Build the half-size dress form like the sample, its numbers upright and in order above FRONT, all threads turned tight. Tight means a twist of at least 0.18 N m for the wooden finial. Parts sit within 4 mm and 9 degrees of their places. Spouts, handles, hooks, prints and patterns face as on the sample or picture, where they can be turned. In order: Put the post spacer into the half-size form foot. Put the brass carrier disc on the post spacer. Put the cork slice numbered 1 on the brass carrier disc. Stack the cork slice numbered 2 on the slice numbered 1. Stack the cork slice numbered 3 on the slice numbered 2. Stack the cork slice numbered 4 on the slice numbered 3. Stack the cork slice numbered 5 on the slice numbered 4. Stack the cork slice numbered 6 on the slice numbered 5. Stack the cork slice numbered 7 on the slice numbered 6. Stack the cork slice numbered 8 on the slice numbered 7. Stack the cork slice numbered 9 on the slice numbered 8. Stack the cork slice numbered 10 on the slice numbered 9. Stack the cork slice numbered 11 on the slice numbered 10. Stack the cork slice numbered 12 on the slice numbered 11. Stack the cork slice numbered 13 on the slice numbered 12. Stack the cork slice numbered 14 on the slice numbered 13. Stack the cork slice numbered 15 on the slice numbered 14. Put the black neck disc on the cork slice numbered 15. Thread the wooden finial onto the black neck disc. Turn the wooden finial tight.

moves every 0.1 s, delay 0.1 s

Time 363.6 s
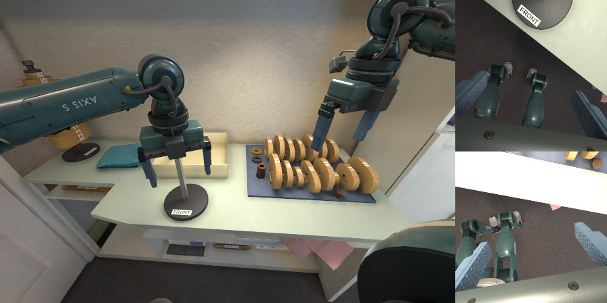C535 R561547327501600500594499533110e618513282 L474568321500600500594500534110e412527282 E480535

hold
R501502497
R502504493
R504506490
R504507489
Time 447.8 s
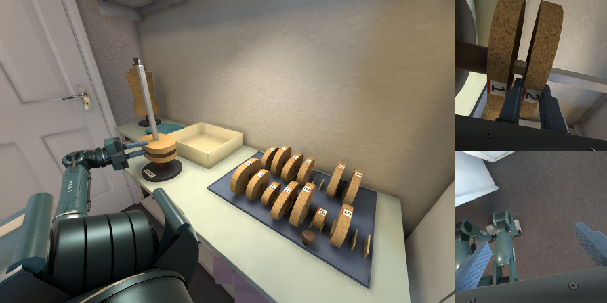C528 R611553202501600500564499423110e593522133 L423573396583500556500400500021e414593303 E550528

L499501502499499500510
L499501502499499500505
hold
L496498498
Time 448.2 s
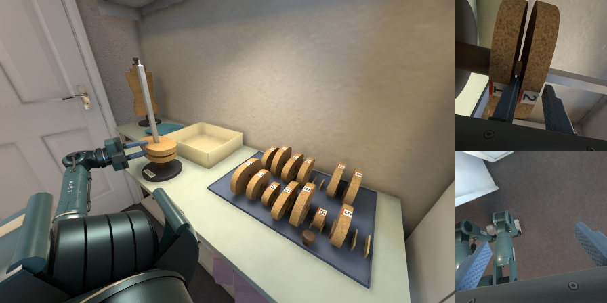C528 R611553202501600499564499423110e593522133 L423574396582501557500400501026e414593302 E550528

L491498494
L485498490
L482498487
L482494479501502502500
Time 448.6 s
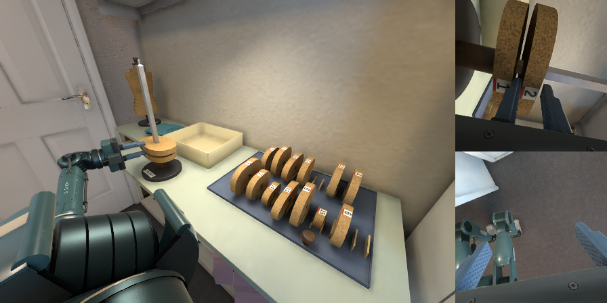C528 R611553202501600499564499423110e593522133 L420574394582501557500400501027e413593301 E550528

L486490471502505504500
L500485467502509508500
L516480467502513511509e491493492
L528479473502514513500e494493497
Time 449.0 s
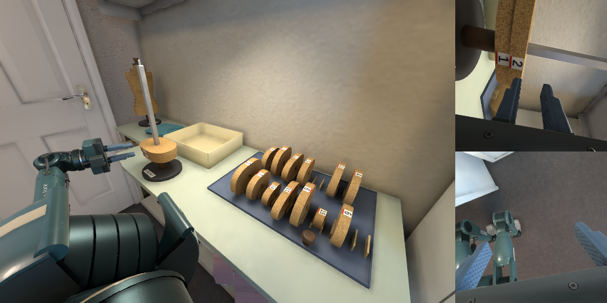C528 R611553202501600500564499423110e593522133 L416568381587507549509400498026e408589296 E550528

L535481480502513514500e495492501
L539484485502512514500
L542487489502512514500
L545489493501512515500
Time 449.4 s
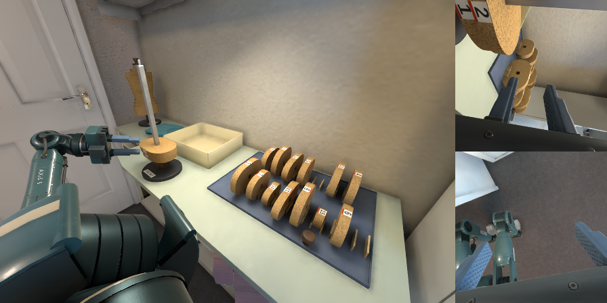C528 R611553202501600500564499423110e593522133 L432560372591525532529405492035e406586297 E550528

L547492497501512515500
L548493499502511515500e499483521
L549494500501510515500e500480524
L549495502501510515500e501475527
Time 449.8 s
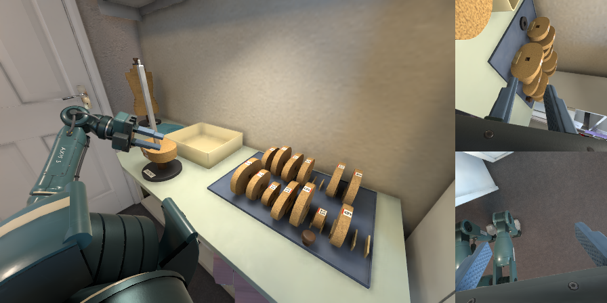C528 R611553202501600499564499423110e593522133 L453556371587546517548414483035e405577305 E550528

L549497503501510516500e503471530
L548498504501510516500e507467533
L547498504501509516500e511465534
L545499504500509516500
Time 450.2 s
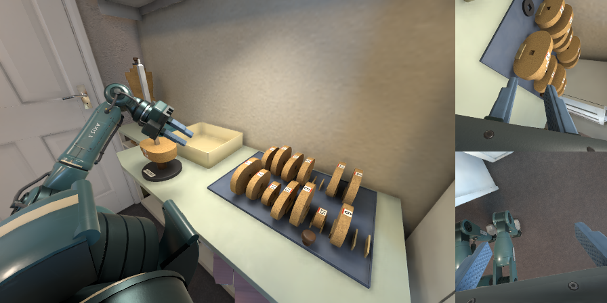C528 R611553202501600500564499423110e593521133 L472555373577564506563426475035e406567316 E550528

L543500503500509516500
L542500503500509516500
L538501502500508516500
L536502501499508517500
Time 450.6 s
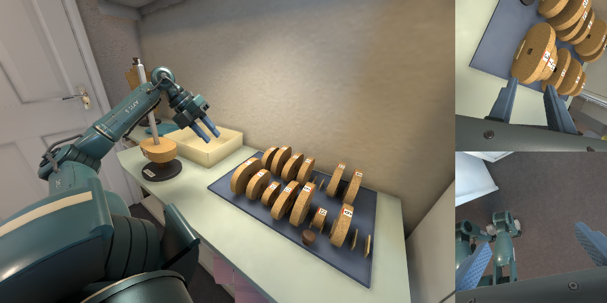C528 R611553202501600500564499423110e593521133 L493555374556582496576446464035e418546334 E550528

L533503501499508517500
L529504500499509516500
L526505499499509516500e538472517
L523506498499508516500
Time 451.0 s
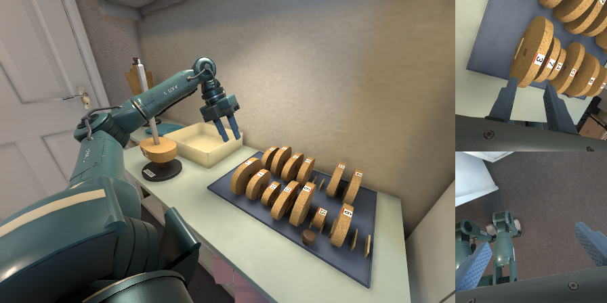C528 R611553202501600500564499423110e593521133 L507556374533594488582466454035e435533343 E550528

L520508498499508516500
L515512497498508517500
L512515497498508517500
L508518497498508516500
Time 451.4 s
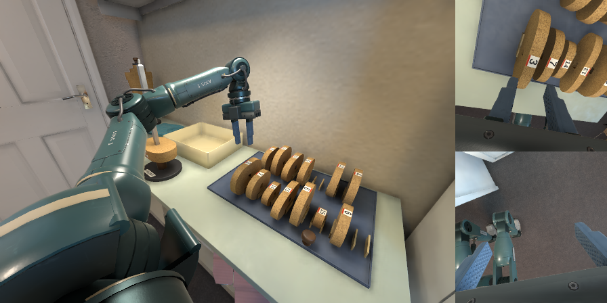C528 R611553202501600499564499423110e593521133 L515561373506598483582485444035e451526348 E550528

L504519498498508514500
L501516499498505510500
L500512499499503507500
L499506500
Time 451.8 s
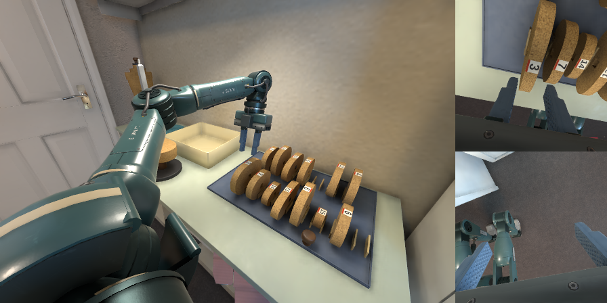C528 R611553202501600500564499423110e593521133 L517568373485597480578499437035e460526349 E550528

hold
L500500500500500500500
hold
L500501500
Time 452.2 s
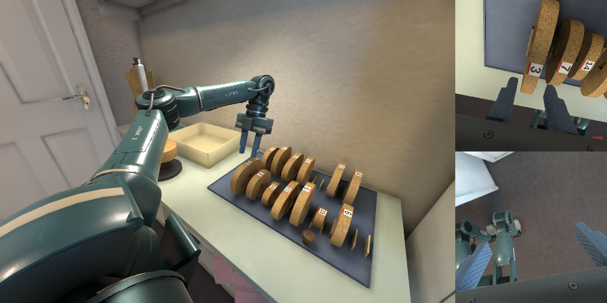C528 R611553202501600500564499423110e593521133 L517569373483597480577500436035e460526349 E550528

L500507501
L501513501
L502520501500501500500
L502524501e499505501
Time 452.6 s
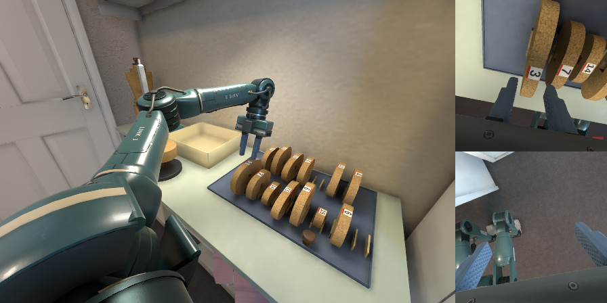C528 R611553202501600500564499423110e593521133 L517573373483597480577500436035e460528350 E550528

L501521501
L500515500
L500509500
hold
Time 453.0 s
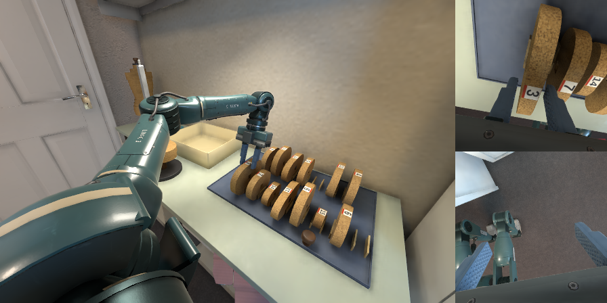C528 R611553202501600500564499423110e593522133 L518581373483597480576500435035e460530350 E550528

hold
hold
L500500500500500500481
hold
hold
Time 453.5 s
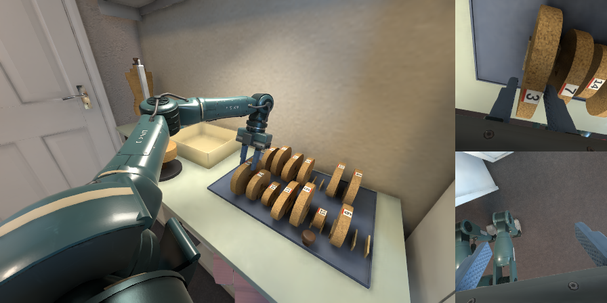C528 R611553202500600500564499423110e593522133 L518582373483597480576500435035e460530350 E550528

hold
hold
hold
L500496500
L500488500
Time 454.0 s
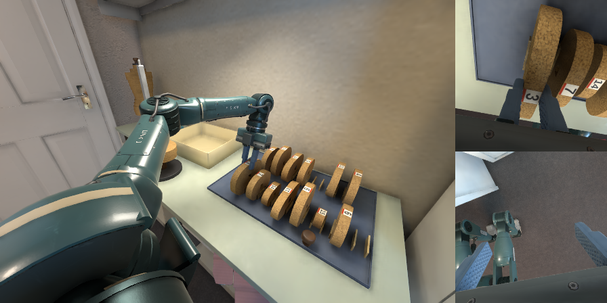C528 R611553202501600500564499423110e593522133 L518582373483597480576500435021e460529350 E550528

L499476501500499498500
L496464502501497496500
L491458503502495493500
L486457505502492489500
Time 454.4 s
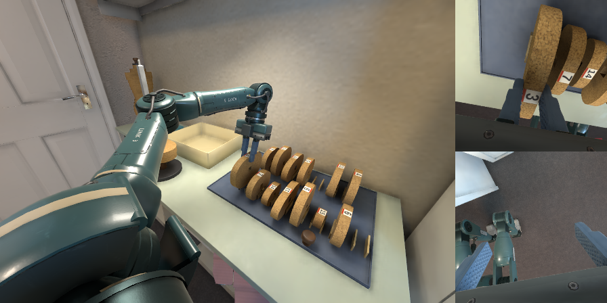C528 R611553202501600500564499423110e593522133 L517572374486597481578498437021e459527349 E550528

L483461507503490486500
L482464507503490485500
L482465508503490484500e470501491
L482466508503490484500
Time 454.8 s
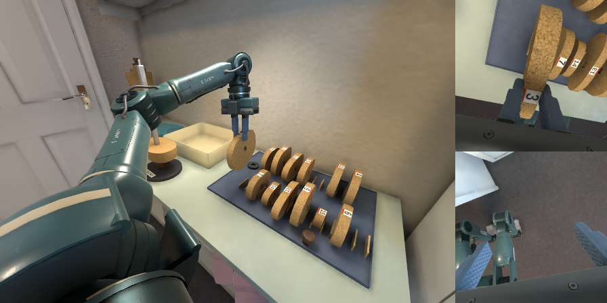C528 R611553202501600500564499423110e593522133 L510554376508598485584485448021e447526347 E550528

L481468508503490485500
L480469508502490485500
L479468509502491485500
L479468509502491484500
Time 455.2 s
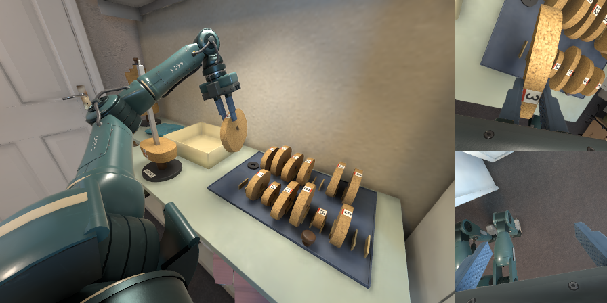C528 R611553202500600500564499423110e593522133 L500538380536593493585464461021e434530342 E550528

L478468509502490484500
L477469509502490484500
L476469509502490484500
L475470509502490485500
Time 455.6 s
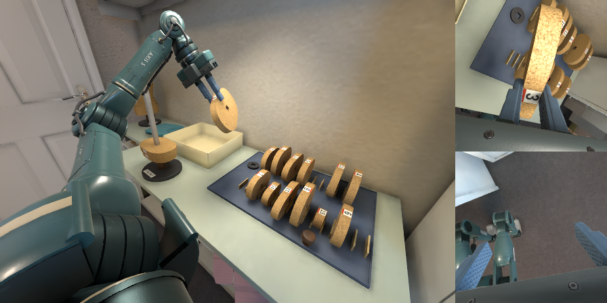C528 R611553202500600500564499423110e593522133 L490524384558581503578445472021e427533339 E550528

L474471509502491485500
L473472509501491484500
L472473509501490484500
L470474508501490484500
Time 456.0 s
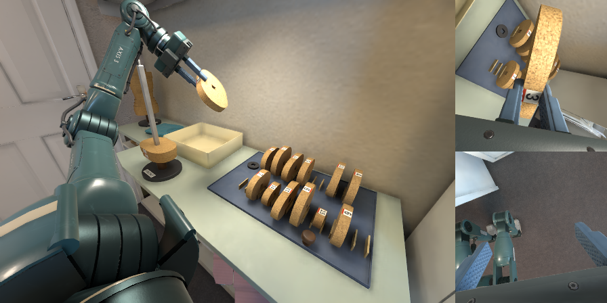C528 R611553202500600500564499423110e593522133 L480513388573567513568430480021e424535338 E550528

L469475508501490484500
L468476508501491484500
L466478508500491484500
L464480507500490484500
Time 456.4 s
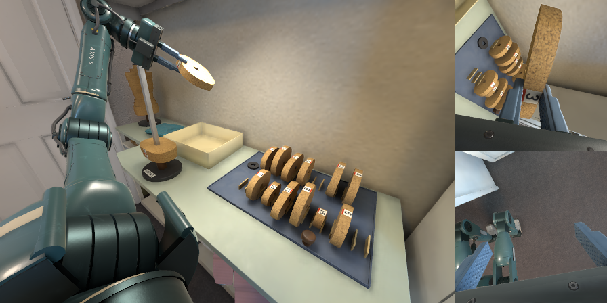C528 R611553202500600500564499423110e593522133 L464501392585545527549414489021e420539335 E550528

L463482506500490484500
L462485506500490484500
L459488506500489485500
L458490506500489485500
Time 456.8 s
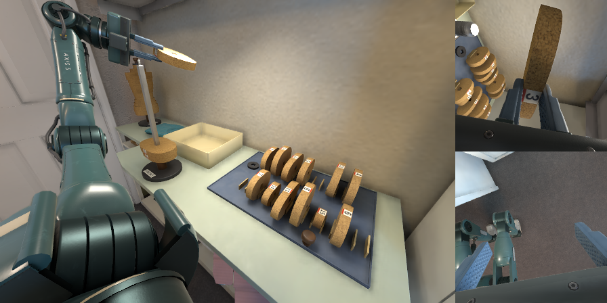C528 R611553202500600500564499423110e593522133 L447494395588524540528404496021e418542334 E550528

L458493505499490485500
L458496504499491485500
L463499503499492488500e493510494
L474501501500494492500
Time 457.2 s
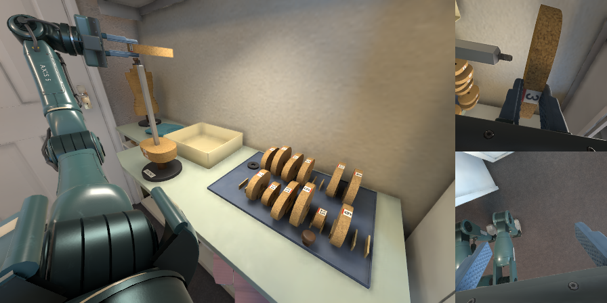C528 R611553202500600500564499423110e593522133 L431492396585507551509400499021e417545332 E550528

L487501500500496496500
L495500500
L499500500500500499500
hold
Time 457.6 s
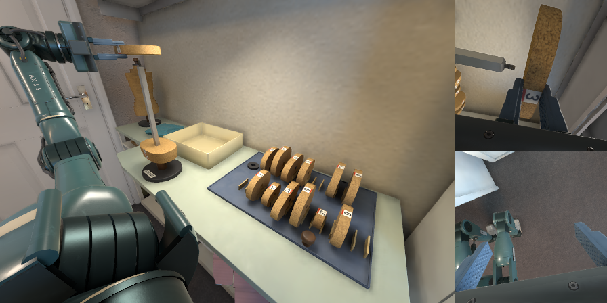C528 R611554202500600500564499423110e593522133 L423492397582501557501400500021e415548331 E550528

hold
L501505500
L501511500
L500515500
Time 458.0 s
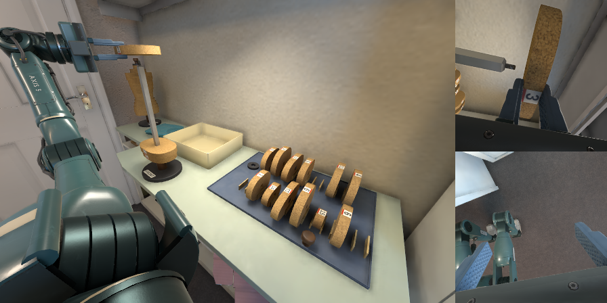C528 R611554202500600500564499423110e593522133 L423494397582500557500400500021e414550330 E550528

L500516500
L500516500
L500516500
L500522500
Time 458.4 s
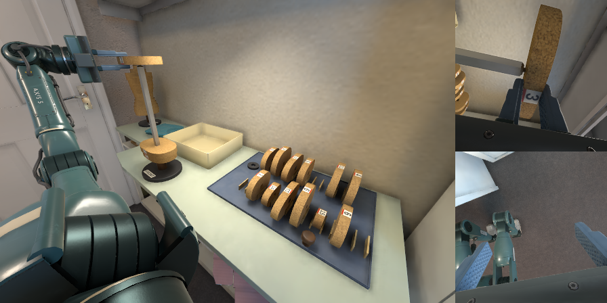C528 R611554202501600500564499423110e593522133 L423500397582500557500400500021e412555327 E550528

L500532501
L500541501e497532485
L501549501e496535481
L500553501e495534475
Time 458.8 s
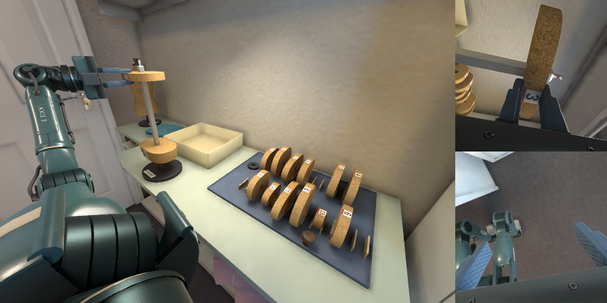C528 R611553202501600500564499423110e593522133 L424513397582500557500400500021e410565322 E550528

L500553501e498530478
L500554501e504530482
L500553501e506528484
L500552502e507525485
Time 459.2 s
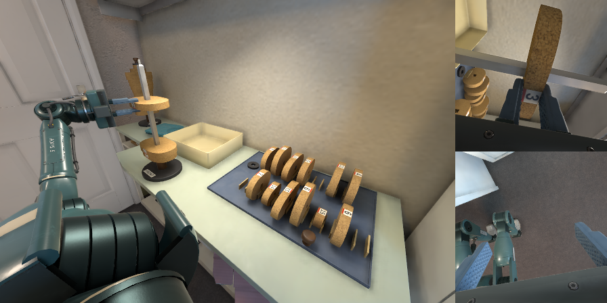C528 R611553202501600500564499423110e593522133 L423536396582500557500400500021e410579313 E550528

L500553502e508524486
L500550502e504518484
L500543502e501512485
L500531502e502508491
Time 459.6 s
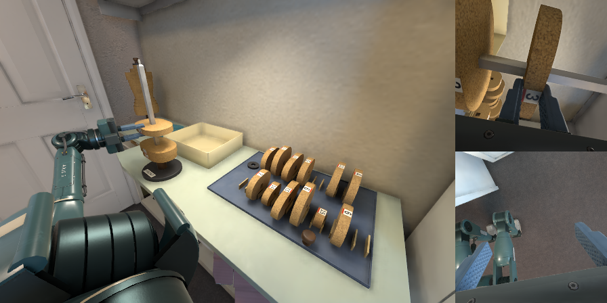C528 R611553202501600500564499423110e593522133 L424558396583500556500400499021e412589306 E550528

L500520502e503506496
L500510502e502503499
hold
hold
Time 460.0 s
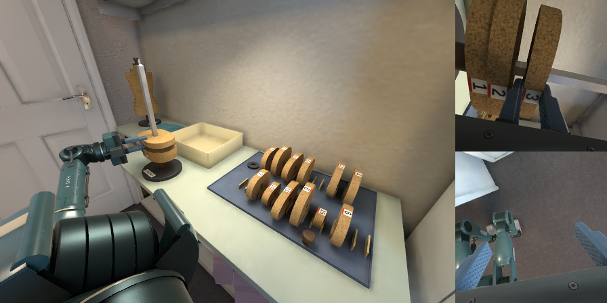C528 R611553202501600500564499423110e593521133 L424568396583500556500400500021e413592304 E550528

L500499502500499500510
L500499502500499500505
hold
hold
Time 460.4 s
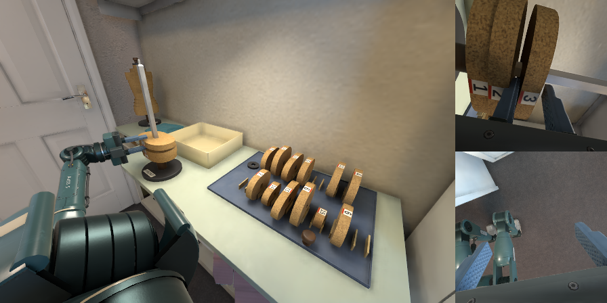C528 R611553202501600500564499423110e593521133 L424568397582500557500400500026e413592303 E550528

hold
L496499497
L491499494
L485499490
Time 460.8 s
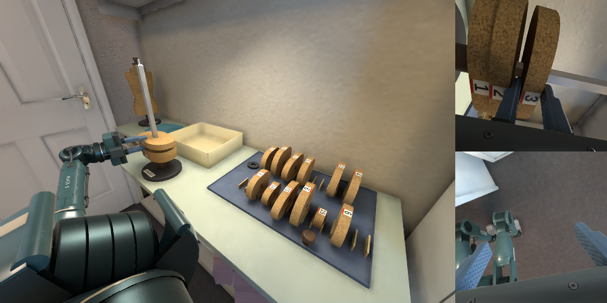C528 R611553202501600499564499423110e592521133 L422568395582500557500400500026e412591303 E550528

L481498487
L478492483501501499500
L479482481503502497500
L492467486505503494500
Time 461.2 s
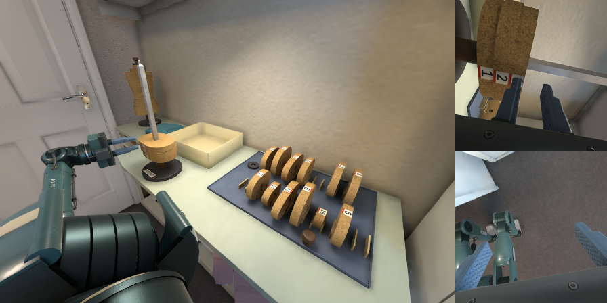C528 R611553202501600500564499423110e593521133 L414565390583498556499400498026e410590301 E550528

L508454493506505490509e504497511
L522451499505507486500
L531456502502508484500
L537464504498507484500e505505505
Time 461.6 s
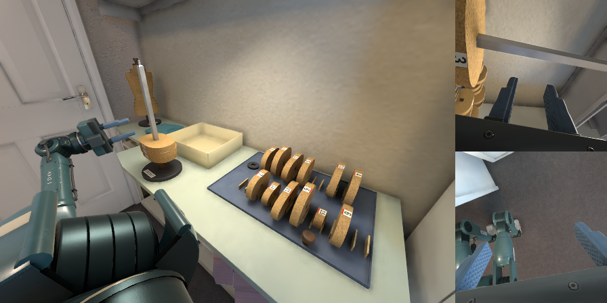C528 R611553202501600500564499423110e593522133 L421545388585478548479403492035e412589306 E550528

L540470505495507484500e500503497
L541477505492507484500e498502494
L543482506490506485500e496500492
L543487505489505487500e498502493
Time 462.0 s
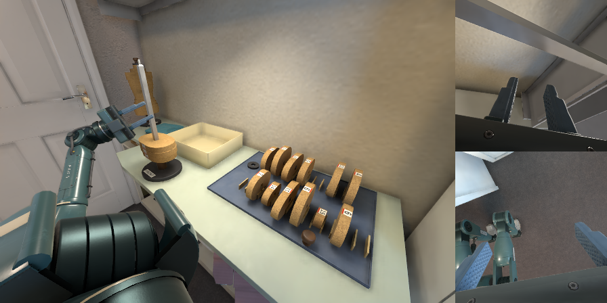C528 R611553202501600500564499423110e593521133 L437534390583464543459409504035e412590305 E550528

L545490504487505488500
L546492503486504489500
L547495502485504490500
L548498501484503491500
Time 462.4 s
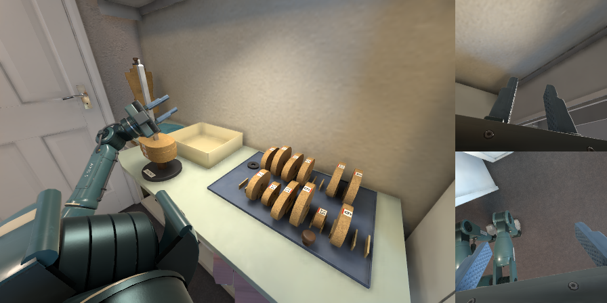C528 R611553202501600499564499423110e593521133 L457529391579458545444420524035e412591303 E550528

L549500501484502492500
L550502500483502493500
L551504500483501495500
L552505498482501496500
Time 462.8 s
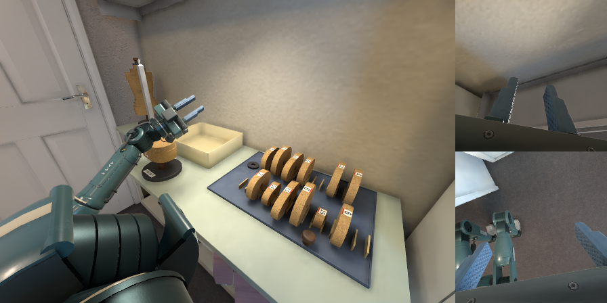C528 R611553202501600500564499423110e593522133 L482530392576462553437438547035e408584304 E550528

L551506497482500497500
L551508496482500498500
L552509495482500499500
L552510495482499500500
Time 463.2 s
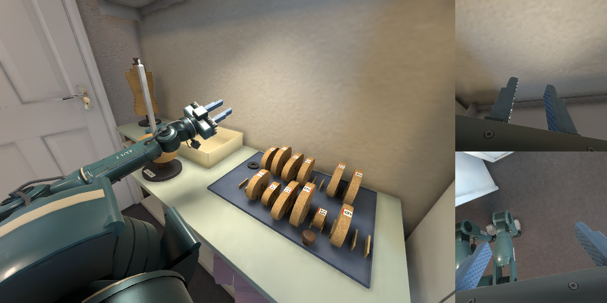C528 R611553202501600500564499423110e593522133 L503532390575473560435454560035e403567311 E550528

L552512494482498501500
L551514493482498502500
L552514491482498503500
L551514491483498504500
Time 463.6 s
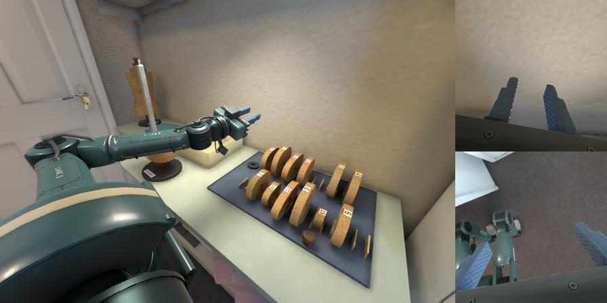C528 R611553202501600499564499423110e593522133 L529537387574494567434472570035e415546332 E550528

L551514489483498505500
L550514489483498506500
L551513487483498506500e555490528
L550513487483497507500e557486523
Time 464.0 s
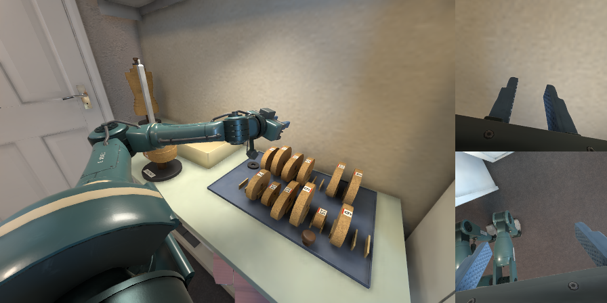C528 R611553202501600500564499423110e593522133 L551544382571518568434486573035e438543346 E550528

L549514486483497508500
L548514485484497508500
L548514485484497509500
L546514485485497509500
